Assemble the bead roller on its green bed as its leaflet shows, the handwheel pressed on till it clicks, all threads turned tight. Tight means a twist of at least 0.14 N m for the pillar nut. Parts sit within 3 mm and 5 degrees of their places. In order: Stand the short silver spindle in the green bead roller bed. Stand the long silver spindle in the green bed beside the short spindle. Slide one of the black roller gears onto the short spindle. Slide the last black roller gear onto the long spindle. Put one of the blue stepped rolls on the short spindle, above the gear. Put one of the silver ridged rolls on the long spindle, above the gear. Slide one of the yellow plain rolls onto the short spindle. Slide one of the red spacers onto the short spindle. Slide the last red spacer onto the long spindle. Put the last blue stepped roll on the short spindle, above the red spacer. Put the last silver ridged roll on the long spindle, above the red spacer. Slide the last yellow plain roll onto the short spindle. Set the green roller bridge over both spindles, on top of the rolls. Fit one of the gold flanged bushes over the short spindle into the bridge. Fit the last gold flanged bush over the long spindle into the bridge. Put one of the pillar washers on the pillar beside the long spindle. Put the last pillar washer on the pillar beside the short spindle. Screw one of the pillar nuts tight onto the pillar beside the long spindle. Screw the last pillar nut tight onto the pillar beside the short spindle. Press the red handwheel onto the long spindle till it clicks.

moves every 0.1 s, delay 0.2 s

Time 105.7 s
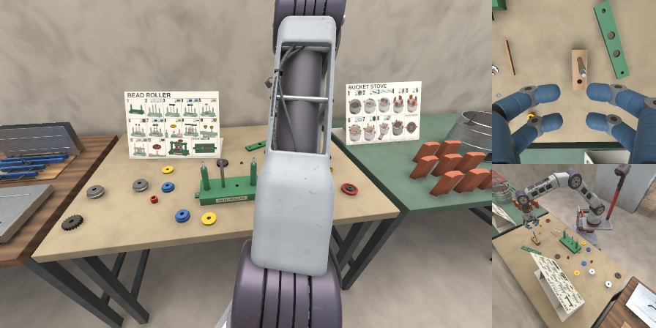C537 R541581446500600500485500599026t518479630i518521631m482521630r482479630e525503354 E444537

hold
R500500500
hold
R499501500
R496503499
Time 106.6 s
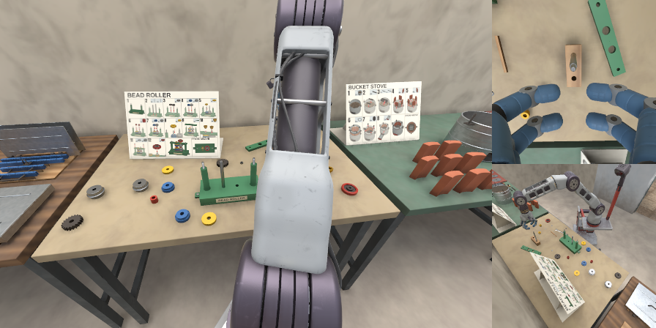C537 R540584447500600500486500599026t518479630i518521631m482521630r482479630e525505355 E444537

R497523500
R500522500
R500521500
R500517501
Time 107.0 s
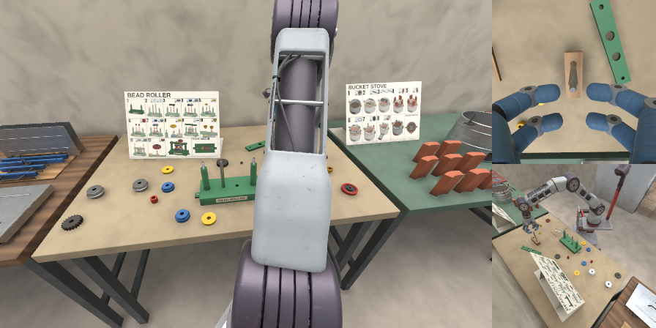C537 R538594447500600500485500599026t518479630i518521631m482521630r482479630e524506357 E444537

R500513500
R500507500
hold
hold
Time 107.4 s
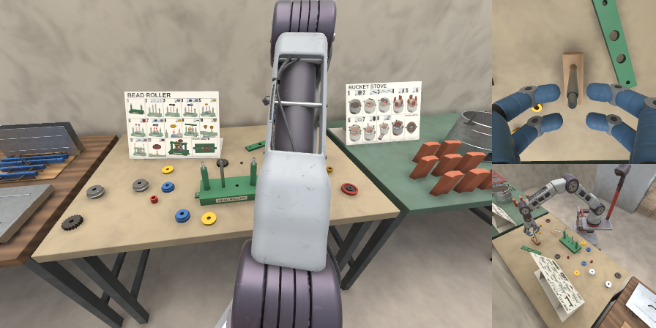C537 R538600447500600500485500599026t518479630i518521631m482521630r482479630e524508358 E444537

Rt500503500i500498500m500499500r500502500
Rt500506500i500495500m500496500r500505500
Ri500495500
Rt500504500i500495500m500496500r500505500
Rt500502500i500495500m500496500r500505500
Rt500502500i500495500m500496500r500505500
